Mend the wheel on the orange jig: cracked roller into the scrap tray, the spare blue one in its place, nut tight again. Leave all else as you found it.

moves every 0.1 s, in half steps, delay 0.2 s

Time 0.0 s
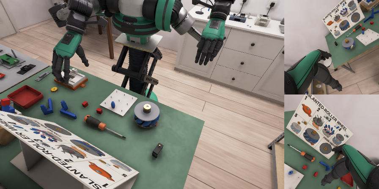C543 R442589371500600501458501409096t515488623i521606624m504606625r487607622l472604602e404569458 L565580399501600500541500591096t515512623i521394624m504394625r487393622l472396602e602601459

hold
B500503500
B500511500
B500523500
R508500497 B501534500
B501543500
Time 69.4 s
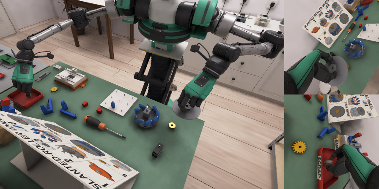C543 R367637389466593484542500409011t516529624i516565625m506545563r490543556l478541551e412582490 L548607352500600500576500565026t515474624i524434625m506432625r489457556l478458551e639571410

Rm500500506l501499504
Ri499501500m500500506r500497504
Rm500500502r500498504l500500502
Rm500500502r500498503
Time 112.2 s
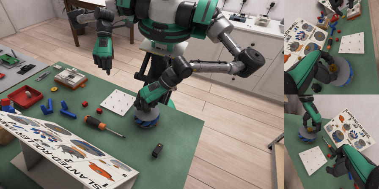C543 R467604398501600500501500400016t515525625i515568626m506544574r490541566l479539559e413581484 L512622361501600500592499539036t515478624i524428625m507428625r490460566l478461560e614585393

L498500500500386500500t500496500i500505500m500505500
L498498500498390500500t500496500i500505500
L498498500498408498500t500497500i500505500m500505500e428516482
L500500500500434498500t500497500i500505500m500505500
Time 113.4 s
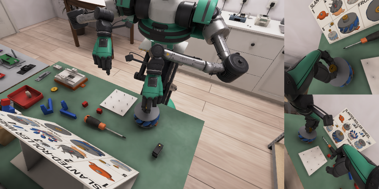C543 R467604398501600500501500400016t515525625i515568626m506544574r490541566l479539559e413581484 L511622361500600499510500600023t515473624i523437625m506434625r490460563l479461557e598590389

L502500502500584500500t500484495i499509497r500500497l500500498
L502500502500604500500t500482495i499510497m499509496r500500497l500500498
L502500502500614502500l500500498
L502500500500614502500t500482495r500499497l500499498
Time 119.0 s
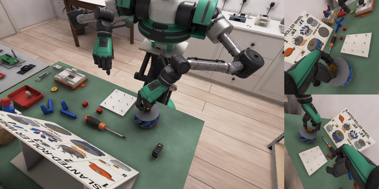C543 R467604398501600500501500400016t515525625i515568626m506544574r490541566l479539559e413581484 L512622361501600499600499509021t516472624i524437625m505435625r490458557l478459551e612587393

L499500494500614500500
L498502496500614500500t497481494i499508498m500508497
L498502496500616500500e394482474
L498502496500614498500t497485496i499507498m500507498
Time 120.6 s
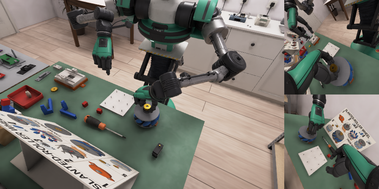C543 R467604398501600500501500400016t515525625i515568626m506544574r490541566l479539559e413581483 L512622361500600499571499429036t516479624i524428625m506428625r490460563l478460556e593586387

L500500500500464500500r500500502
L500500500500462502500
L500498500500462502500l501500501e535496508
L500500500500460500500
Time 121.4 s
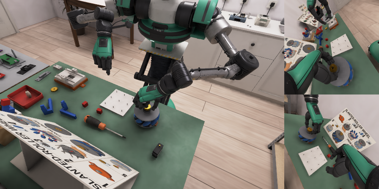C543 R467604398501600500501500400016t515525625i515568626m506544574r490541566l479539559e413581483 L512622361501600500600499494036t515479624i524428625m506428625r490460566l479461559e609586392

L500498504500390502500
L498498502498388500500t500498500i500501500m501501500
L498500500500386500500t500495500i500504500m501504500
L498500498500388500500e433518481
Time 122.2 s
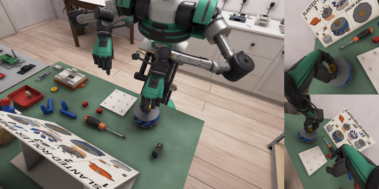C543 R467604398501600500501500400016t515525625i515568626m506544574r490541566l479539559e413581483 L511622361499600499517501599026t515474624i524433625m507432625r490460566l478461560e600590390

Lt501501500i500504500
L500500500500500498500t501492498i499502499m499504499r500500499l501500499
Lt502485496i499505498m499507498r500500497l501500497
Lt501489498i499503499m500505499
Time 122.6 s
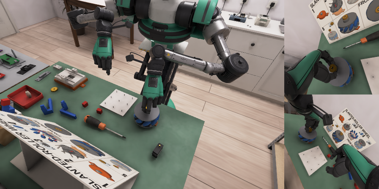C543 R467604398501600500501500400016t515525625i515568626m506544574r490541566l479539559e413581484 L512622361500600500508500600025t515474624i524435625m506432625r490460566l479461560e597591390

L500500500500520500500t501489498i499505499m500505499r500500497l501500497
L500500500500546500500t501487497i499506499m500506498r500500497l501499497
L502500502500576500500t501485496m500506498
L502500500500596500500t501484496i499507498m500507498r500500497l500500498e572474514
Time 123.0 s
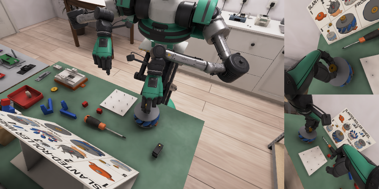C543 R467604398501600500501500400016t515525625i515568626m506544574r490541566l479539559e413581484 L511622361500600500522500597023t515473624i524435625m506434625r490460562l479461556e601590390

L502500500500584500500t501482495i499508497m500507497l500500498
L500500500500560502500t501481494i499509497m500508497r500499497l500500498
L500500498500542502500t501480494m500508497l500499498
L500498498500538502500r500499498
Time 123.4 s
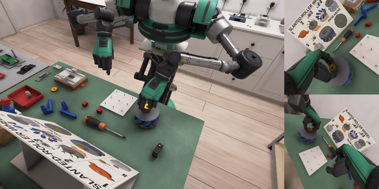C543 R467604398501600500501500400016t515525625i515568626m506544574r490541566l479539559e413581483 L512622361501600499571500571022t515472624i524436625m506434625r490460559l479460553e612586393

L500500498500536500500r500499498l500499499
L500500498500538500500
L500500498500556500500
L500500498500584500500t500480494r500498499l500499499
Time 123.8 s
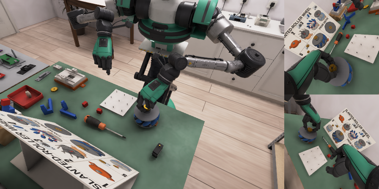C543 R467604398501600500501500400016t515525625i515568626m506544574r490541566l479539559e413581483 L512622361501600499589500545022t515472624i524436625m506434625r490458556l478459551e614585393

L500502498500602500500
L500502496500610500500
L498502496502614500500
L498502498502616498500
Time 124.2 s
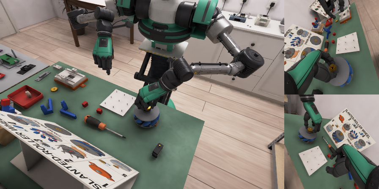C543 R467604398500600500501500400016t515525625i515568626m506544574r490541566l479539559e413581483 L512622361501600499599499486022t515472624i524436625m506434625r490457556l478458550e609586391

L498502498500616498500
L498502498500614498500t499481494i498508498e391478478
L498502500502602498500t499491498i499504499m500504499
L498502500500582498500t500501500i500501500m500501500
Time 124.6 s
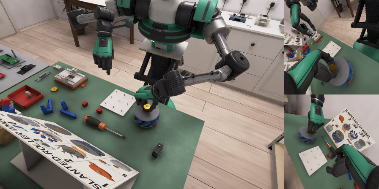C543 R467604398500600500501500400016t515525625i515568626m506544574r490541566l479539559e413581483 L512622361500600499558500418022t516472624i524435625m506434625r490457556l478458550e589585386

L498502500500538498500t500501500i500499500m500499500
L498502500500486498500t499501500i500499500m500498500
L500502500500458498500t499501500i500498500m500497500
L502500502500454500500t499503500i500497500m500496500
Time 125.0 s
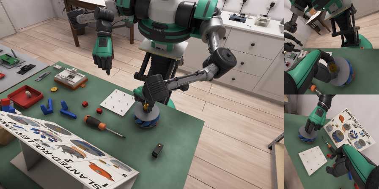C543 R467604398501600500501500400016t515525625i515568626m506544574r490541566l479539559e413581483 L511622361500600500532500405026t516474625i524433625m507433625r490457556l478458550e581583385

L500498502500460500500t500505500i500495500m500496500r500501502l500501501
L500498500502462500500t500504500i499496500r500502506l501502505e539502504
L500500500500462500500t500502500r500502504l500501504
L502500500500462500500r500503504l501501506
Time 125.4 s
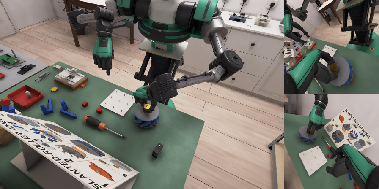C543 R467604398501600500501500400016t515525625i515568626m506544574r490541566l479539559e413581484 L511622361500600500559500419035t515479625i524429625m507428625r490458558l478460552e589585386

L500498502500462502500r500502504
L500498500500462502500l501501504
L500500500500462500500l500500502
L500500500500464500500r500500502l500500501
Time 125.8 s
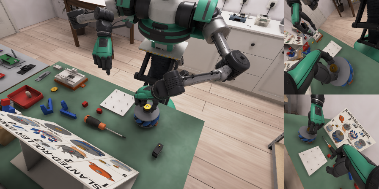C543 R467604398501600500501500400016t515525625i515568626m506544574r490541566l479539559e413581483 L511622361500600500578500438036t515479625i524428625m507428625r490461564l479461558e596586387

L500498502500464502500r500499501
L502500502500462502500r500499501
L502500500500444500500
L500500500500416500500e558488518
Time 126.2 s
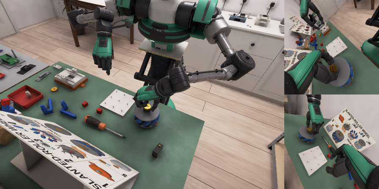C543 R467604398501600500501500400016t515525625i515568626m506544574r490541566l479539559e413581483 L512622361500600500592500461036t515479625i524428625m507428625r490460565l479461559e603586389

L500498502500396500500
L500496504500392502500e540502518
L498498504500392502500
L498500502500388502500
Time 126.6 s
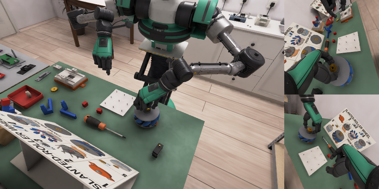C543 R467604398501600500501500400016t515525625i515568626m506544574r490541566l479539559e413581483 L512622361501600500597499526036t515479625i523428625m507428625r490460565l479461559e613585393

L498498500498386500500t500494500i500505500m500505500
L498500500498386498500
L498498498498396498500t500494500i500505500m500505500
L498498498500416498500t500495500i500505500m499500500
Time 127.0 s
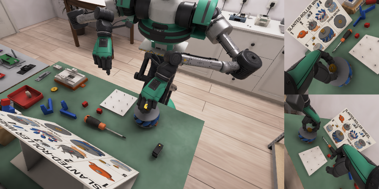C543 R467604398501600500501500400016t515525625i515568626m506544574r490541566l479539559e413581483 L512622361500600500549500587028t515475625i524432625m507432625r490460566l479461559e608589392

L500500500500444498500t500499500i500505500m500499500
L502500500500472498500i500505500
Lt501493498i500502499m500503499
Lt501485496i499504498m500506498r500500498l500500498
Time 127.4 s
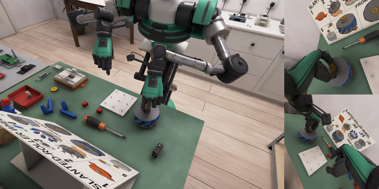C543 R467604398501600500501500400016t515525625i515568626m506544574r490541566l479539559e413581483 L511622361499600499508501600026t515474625i524436626m506431625r490460566l479461559e597593390

Li499504498r500500497l501500497
Lt501486496i499506498m500506498
L500500500500504500500t502485496i499507498m500507498r500500497l501499497
L500500500500524500500r500500497
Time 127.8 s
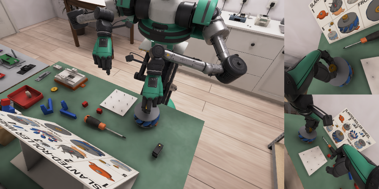C543 R467604398501600500501500400016t515525625i515568626m506544574r490541566l479539559e413581483 L511622361500600500508500600023t515472624i524436625m506432625r491460563l479461557e597593390

L502500500500550500500l500500498
L502500500500580500500t501485496r499500497l500500498
L502500500500602500500t500483495i498507498l500500498
L502500500500612500500t500481495i498508498m499508498r500499498l500499498
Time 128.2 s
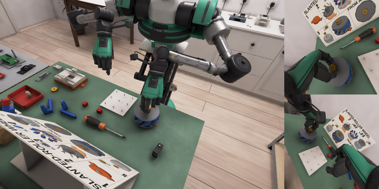C543 R467604398501600500501500400016t515525625i515568626m506544574r490541566l479539559e413581483 L512622361501600500539500592022t516472624i524436625m507433625r490460560l479460554e605591391

L502500498500614500500t500479493i498509497m499509497r500499498l500499498
L500500496500612502500i499510497
L500502496500608502500t499480494r500499499l500499499
L499502494500610502500r500498499
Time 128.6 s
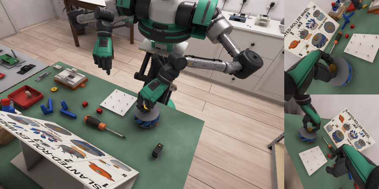C543 R467604398501600500501500400016t515525625i515568626m506544574r490541566l479539559e413581483 L512622361502600500593499537021t517471624i523436625m506434625r490459557l479459552e613587393

L497502494502612500500
L498502496502614500500e420496473
L498502496500616500500
L498502496500616500500t497479493m500507497
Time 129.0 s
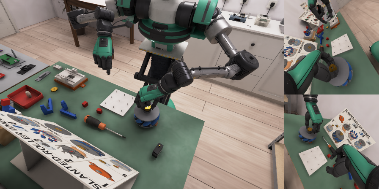C543 R467604398500600500501500400016t515525625i515568626m506544574r490541566l479539559e413581483 L512622361501600500592499461021t517472625i524436625m506434625r490458556l478458551e603587390

L496502498500614500500t497484495i499507498m500506498
L496502498500598498500t499494498i499503499m500502499
L496502498500574498500t500501500i500499500m500501500
Lt500501500m500499500
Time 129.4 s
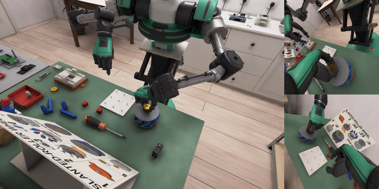C543 R467604398500600500501500400016t515525625i515568626m506544574r490541566l479539559e413581483 L512622361499600499539500408022t517472624i524436625m506433625r490458556l478458551e583584386

L498502500500504498500t499502500i500499500m500498500
L498500500500484498500t499502500i500498500m500497500
L500500500500480500500t499505500i500495500m500495500r500500501l500500501
L500500500500478500500t498505500i499494500r500500503l501502503
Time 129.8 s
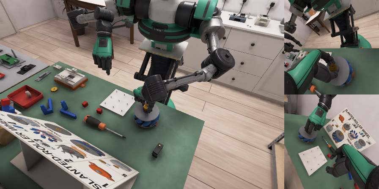C543 R467604398501600500501500400016t515525625i515568626m506544574r490541566l479539559e413581483 L512622361500600499528499404028t518475625i525433625m506431625r490458556l478458551e579583385

L500500502500476500500t498503500i499496500m500498500r500501503l501503504e526502499
L500500502500446500500r500502507l500501502
L502500500500412502500m501500500l500502503
L502500500500392502500r499500504l500500504
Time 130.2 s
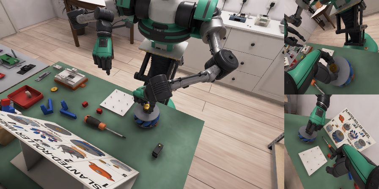C543 R467604398501600500501500400016t515525625i515568626m506544574r490541566l479539559e413581483 L511622361501600499557499418036t516479625i524427625m506428625r491459562l478460555e585585386

L502498500500386502500r500500502e603508525
L500498502500386502500r500500502l500499503
L500498502500386504500
L500498502500388504500
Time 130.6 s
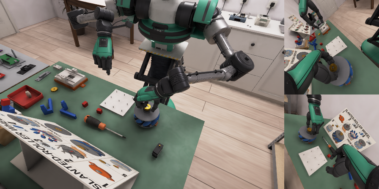C543 R467604398501600500501500400016t515525625i515568626m506544574r490541566l479539559e413581483 L512622360502600499596498473036t516479625i524427625m507428625r490460565l478461559e605587390

L500498502500390502500
L498498504500390502500
L498498502498388500500t499498500i500501500m500501500
L498500500498388500500t499494500i500505500m500504500e458514487
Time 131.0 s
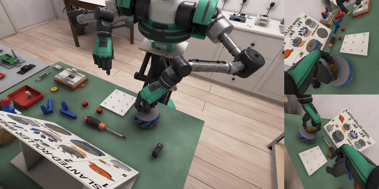C543 R467604398501600500501500400016t515525625i515568626m506544574r490541566l479539559e413581484 L512622361501600501587499550036t516479625i524427625m507428625r490460566l478461560e613586393

L498500500498388500500
L498498500498402498500t500495500i500505500m500504500
L498496500498422498500t500498500i500505500m500504500
L500498498500452498500t501500500i500505500m500504500
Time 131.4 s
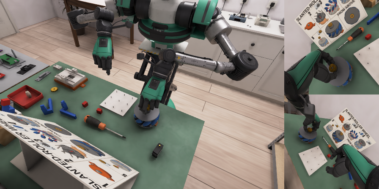C543 R467604398501600500501500400016t515525625i515568626m506544574r490541566l479539559e413581483 L512623361499600500529500596027t515474625i524432625m507432625r490460566l478461560e603590391

Li500505500m500499500
Lt501491498i500502499m499502499l501500499
Lt501484496i499503498m499505498r500500497l500500497
Lt501488497i499502499m500504499l501500497
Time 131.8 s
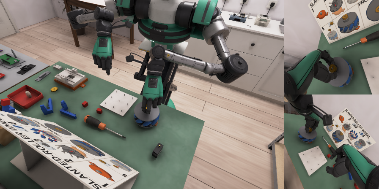C543 R467604398501600500501500400016t515525625i515568626m506544574r490541566l479539559e413581483 L512622361500600500508500600024t515473625i524436625m506433625r490460566l479461559e597592390

L500498500498520498500t501489497i499504499m500505499r500500497
L500498500500544500500t501487497i499506499m500506498r500500497l501499498
L502500500500574500500t500485496i499507498m500507498l500500498e564478511
L502500500500598500500t500483495i499508498m500508497r500500497l500500498
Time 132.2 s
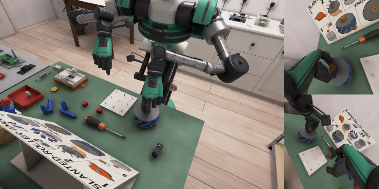C543 R467604398501600500501500400016t515525625i515568626m506544574r490541566l479539559e413581483 L511622361500600500528500596023t515472624i524435625m506433625r490460562l479460556e601591390

L502500500500612500500t500481494m500508497r500500497l500500498
L502500498500614502500t500480494i499508498l500499498
L500500498500612502500r500499497l500499498
L500500496500610502500l500499498
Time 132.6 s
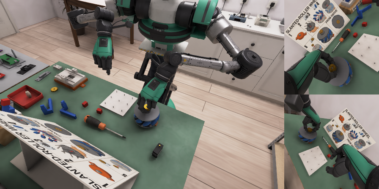C543 R467604398501600500501500400016t515525625i515568626m506544574r490541566l479539559e413581484 L512623361502600500582499557022t515472624i524436625m506434625r490460559l479460553e613586393

L500500496502610502500
L500500496502612500500r499499499l500499499
L498502496500614500500
L496502496500614500500
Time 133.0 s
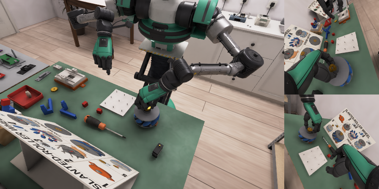C543 R467604398500600500501500400016t515525625i515568626m506544574r490541566l479539559e413581484 L512622361501600499596499473022t516472624i524436625m506434625r490458556l478458551e608586391

L496502496502614500500t498480494r500499499
L496502498502614498500e389478478
L496502500502594498500
L498502500500562500500t498483495
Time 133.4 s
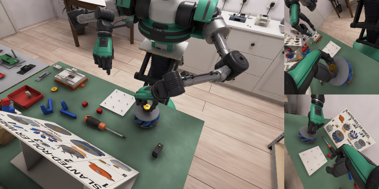C543 R467604398500600500501500400016t515525625i515568626m506544574r490541566l479539559e413581483 L512622361500600499557500418022t516472624i524436625m506434625r490458556l478458551e588585386

L498502500500540500500t499492498i499504499m500504499
L498502500500532498500t501500500i500499500m500500501
L498502500500506498500t500501500m500499500
L498502500500468498500t500501500i500498500m500498500
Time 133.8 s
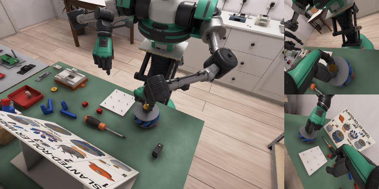C543 R467604398500600500501500400016t515525625i515568626m506544574r490541566l479539559e413581483 L512622361500600500525500403024t516473625i524435625m506433625r490457556l478458551e579582385

L500502500500430500500t499502500i500498500m500498500
L500500500500406502500t499503500i500497500m500496500e594518510
L502498502500412502500t499505500i500494500m500496500r500501504l501502503
L500498502500436502500t499504500i499496500m500498500r500501503l500501503
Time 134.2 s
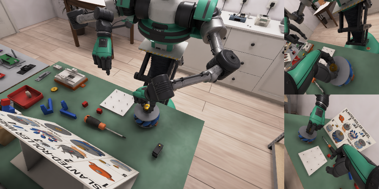C543 R467604398501600500501500400016t515525625i515568626m506544574r490541566l479539559e413581483 L511623360501600499561499421029t516475625i524432626m507430625r490457556l478458551e589585386

L498498502500456502500t499502500r500502507l500502506
L500500500502462502500r500500504l500501503
L500500500500462502500r500500503l500500503
L502500500500462502500r500500502l501500502
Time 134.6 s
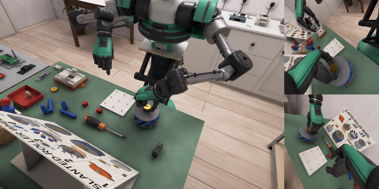C543 R467604398501600500501500400016t515525625i515568626m506544574r490541566l479539559e413581483 L511622361500600500586499449036t515479625i523428626m507428625r490459562l478460557e600586388

L502498502500442500500r500501503
L500498502500412500500r500500502
L500500502500396500500r500500502l500500501e559484520
L500498502500392502500r500500501e538500518
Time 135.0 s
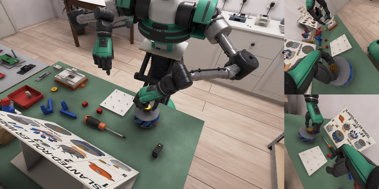C543 R467604398501600500501500400016t515525625i515568626m506544574r490541566l479539559e413581483 L512622361501600500599499490036t515479625i523428626m507428625r490460565l479460558e609586391

L498498502500392502500
L498500502500388500500t500499500i500501500m500501500
L498500500500386500500t500494500i500506500m500505500
L498500500498386500500
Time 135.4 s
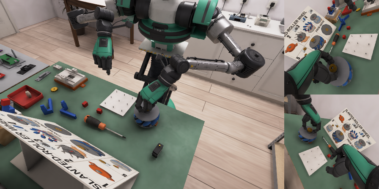C543 R467604398501600500501500400016t515525625i515568626m506544574r490541566l479539559e413581483 L512622361500600500578499562036t515479625i523428626m507428625r490460566l479460559e613587393

L498498500498398498500t500494500i500506500m500505500
L498498500498418498500t500500499i500506500m500505500
L500498500500446498500i500506500m500501500
L500500500500474498500t501494499i500502499m500502499
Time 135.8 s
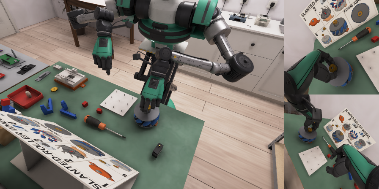C543 R467604398501600500501500400016t515525625i515568626m506544574r490541566l479539559e413581483 L511622361499600499519501598026t515475625i523435626m507433626r490460566l479460559e600592391

Lt501485497i500503498m499505497r500500498l500500498
L502500502t501483496i499505498m499507497r500500497
Lm500508497r500500497l501500497
Lr500500497
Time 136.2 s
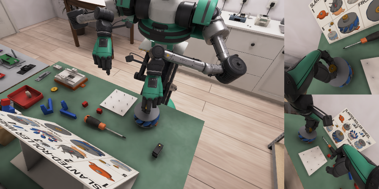C543 R467604398501600500501500400016t515525625i515568626m506544574r490541566l479539559e413581483 L511622361500600499508501600022t515472624i524436625m506433625r490460564l478460558e597593390

L502500500500506498500t501487497i499506498r500500497l501499498
L502500500500516500500r500500497l500500498
L502500500500526500500
L502498500500534500500t500484496i499507498m499508497r500499497l500500498
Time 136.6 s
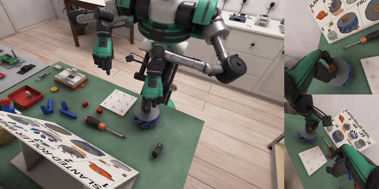C543 R467604398501600500501500400016t515525625i515568626m506544574r490541566l479539559e413581483 L511622361500600499515501599022t516472624i524436625m507434625r490460560l479460555e598593390

L502500500500540500500t500482495i499508498m499509497l500499498
L500500500500542500500t500480494i499509497m499510496r500499498l500499498
L502500500500544500500r500499498l500499498
L502500498500548500500
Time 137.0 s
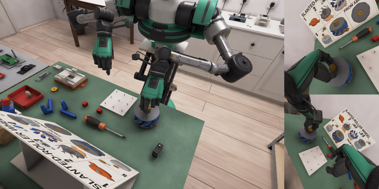C543 R467604398501600500501500400016t515525625i515568626m506544574r490541566l479539559e413581483 L511622361501600499541500591021t516472624i524437625m506434625r490459558l478459552e604591392

L502498498500552502500t499480494r499499499l500499499e535482506
L502498498500556502500
L502500498500558500500
L502500498500558500500
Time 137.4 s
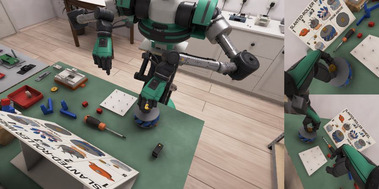C543 R467604398501600500501500400016t515525625i515568626m506544574r490541566l479539559e413581483 L512622361500600500568500573021t516472624i524437625m506434625r490458556l478458551e611588393

L500500496500558502500
L500500496500560502500
L500498496500560502500
L500500496500560500500
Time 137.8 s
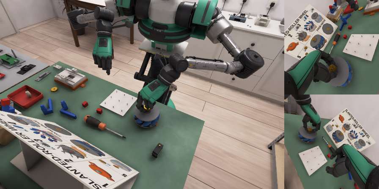C543 R467604398501600500501500400016t515525625i515568626m506544574r490541566l479539559e413581483 L512622361501600500592500540021t516472624i524437625m506434625r490458556l478458551e613587394

L500500496500558500500
L500500496500558500500
L498500496500550502500
L498500496500536502500t498480494i498508498r500499499
